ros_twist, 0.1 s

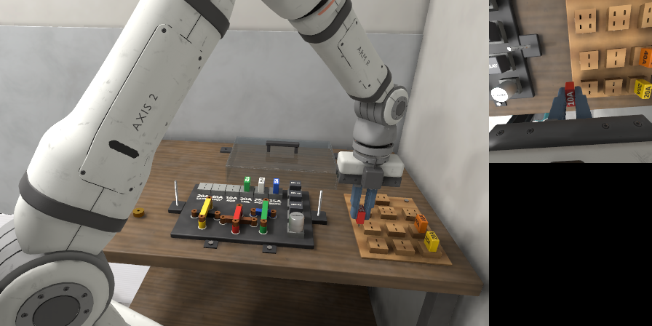R 532 -253 74, 0 0 -100, 36 -93 0, 13. Base. Camera -94 -317 458, 80 42 -43, 47 -88 1

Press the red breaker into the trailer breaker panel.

twist: {linear: {x: 0.027, y: 0.220, z: 0.026}, angular: {x: 0.00, y: 0.00, z: 0.00}}
gripper: {position: 0.000}
cmd_vel: {linear: {x: 0.000, y: 0.000}, angular: {z: 0.00}}
